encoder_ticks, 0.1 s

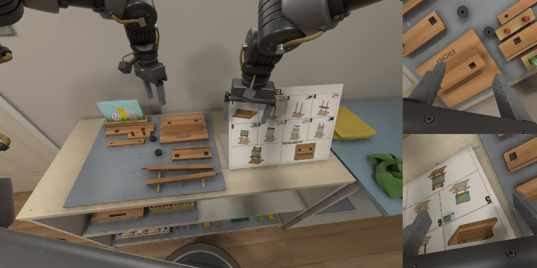R joints 138 -1 -138 96 -37 43 -172, 523 -67 976, 0 0 -100, 0 100 0, 110. L joints 130 19 -133 84 -68 44 115, 570 248 987, -8 -2 -100, 53 84 -6, 64. Torso joints 604. Camera 130 13 1300, 68 11 -73, 15 -99 0
3620,2033,479,3143,1630,2540,86,110,3524,2266,535,3004,1269,2551,3359,64,604

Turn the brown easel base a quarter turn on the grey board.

3618,2033,479,3143,1631,2539,86,110,3446,2177,513,2878,1294,2587,3175,64,605
